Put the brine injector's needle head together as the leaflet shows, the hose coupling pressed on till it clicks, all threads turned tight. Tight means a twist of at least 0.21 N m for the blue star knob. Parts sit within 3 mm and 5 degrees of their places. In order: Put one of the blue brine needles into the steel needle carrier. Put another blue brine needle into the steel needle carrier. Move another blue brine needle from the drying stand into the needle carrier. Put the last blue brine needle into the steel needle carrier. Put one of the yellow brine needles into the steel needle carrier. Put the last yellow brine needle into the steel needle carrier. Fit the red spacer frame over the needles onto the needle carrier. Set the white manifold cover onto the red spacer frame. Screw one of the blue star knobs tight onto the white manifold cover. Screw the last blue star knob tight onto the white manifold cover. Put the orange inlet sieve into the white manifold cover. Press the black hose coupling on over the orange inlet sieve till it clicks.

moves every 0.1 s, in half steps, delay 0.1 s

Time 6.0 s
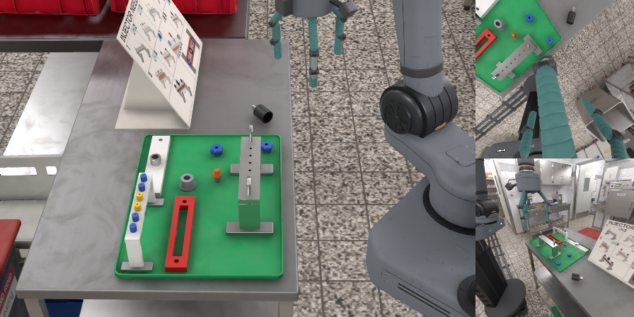C540 R533700563504600503498497600128e567613516

hold
R500502500500500500500
hold
hold
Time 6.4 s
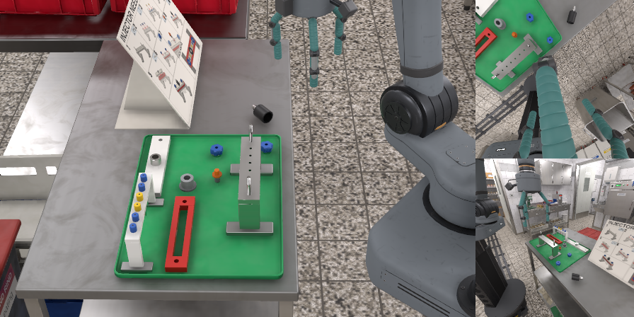C540 R533700563504600503498497600128e567613516

hold
R483504495505496505460
R459510491510492512460
R432516482515488519460
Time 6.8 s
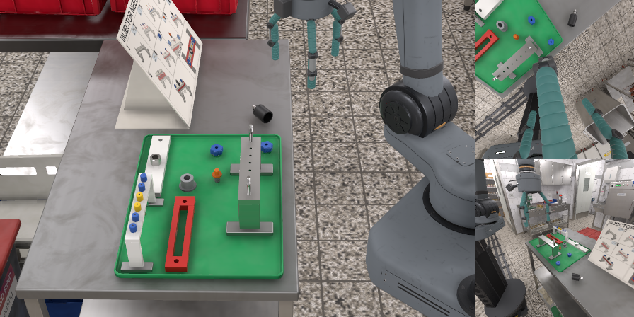C540 R529701562500600506495494600122e567613514

R413520477520486524460
R403522475522484526460
R399524473520482526460
R399526473519482521460
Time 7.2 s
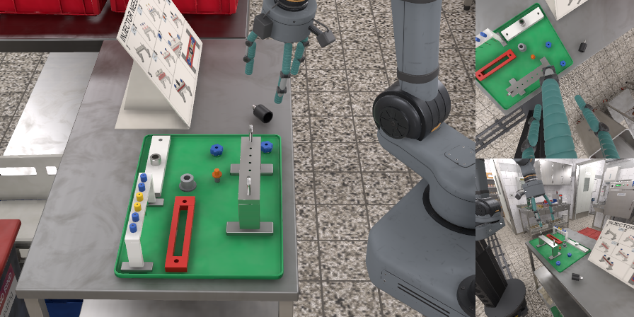C540 R510706556481596520486478597087e566612507

R399528473515482519460
R407528474512484514460
R422526479507486509460
R446518485503490505462
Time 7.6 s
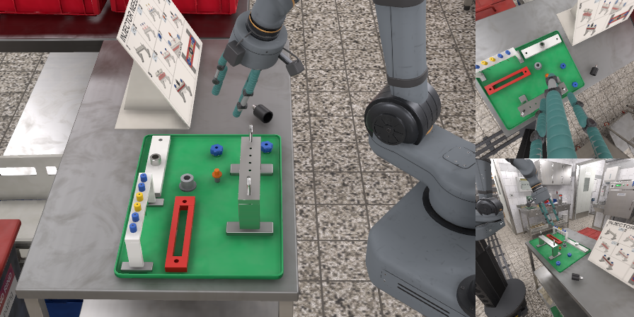C540 R491712551469592525478468592051e556613506

R463514490502492502500
R456518486498492498500
R434528481497488493500
R415538475494486489500
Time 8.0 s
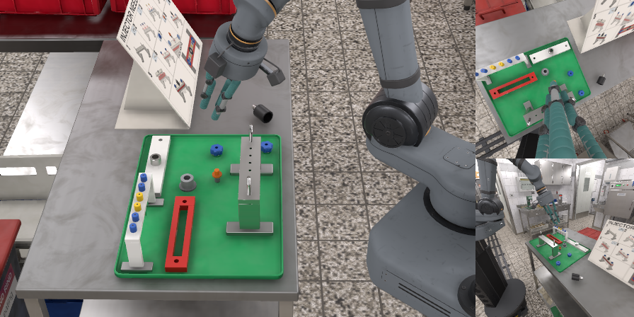C540 R480716548470593522471469591022e546616508

R409544472491484484500
R410544470490484478500
R414544471488484476500
R419542474488486478500
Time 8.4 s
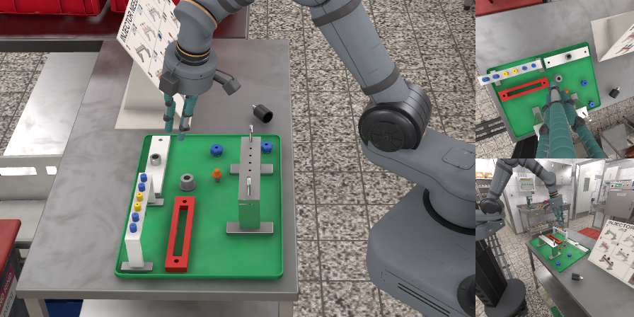C540 R461726541484598511457483588022e522628513

R425538477487486480500e396588505
R436530481489488482500e407592500
R450522483491492484500e426592504
R469514489493494491500
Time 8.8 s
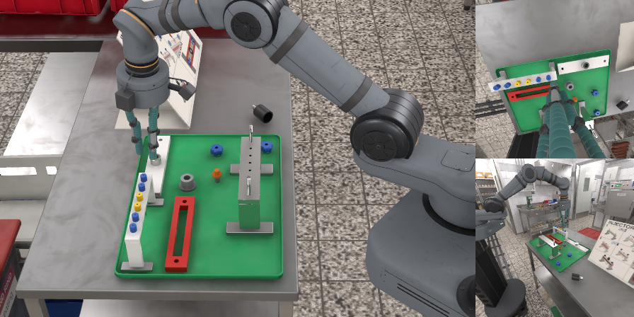C540 R447733536499600501447498585022e502648514

R486506498
hold
hold
hold
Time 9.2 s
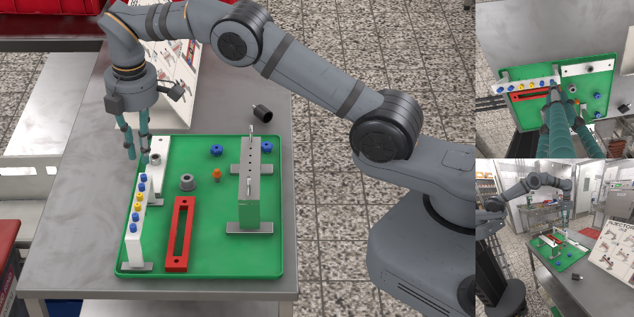C540 R446734536500600500446500584022e500652514

hold
hold
hold
hold
R498528498
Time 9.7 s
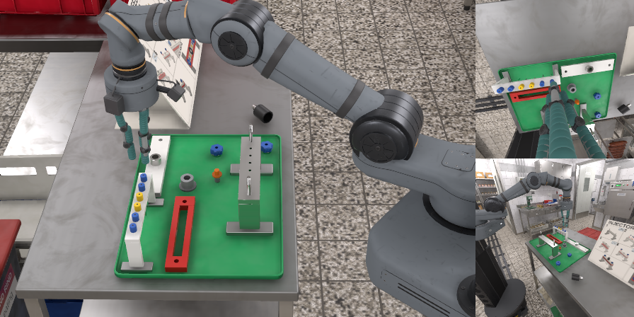C540 R446734536500600500446500584022e500651514

R499556496
R499564496
R498554498
R500540500
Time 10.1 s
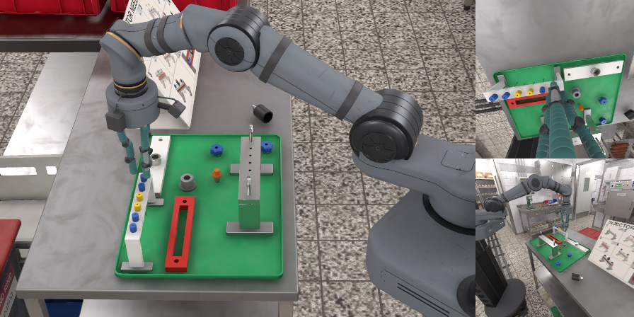C540 R445746535500600500446500584022e498655515

R500524500
R500510500
R500506500500500500488
hold
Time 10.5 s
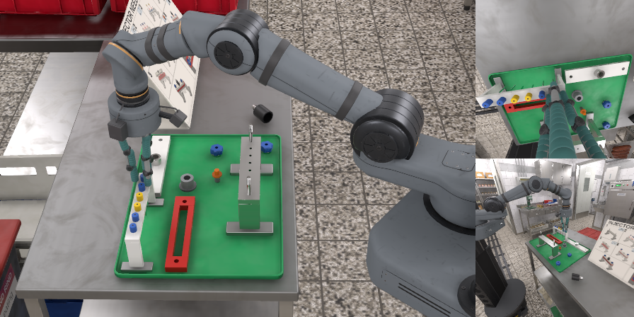C540 R446748535500600500446500584020e498656515

hold
hold
R497504504500500500495
hold
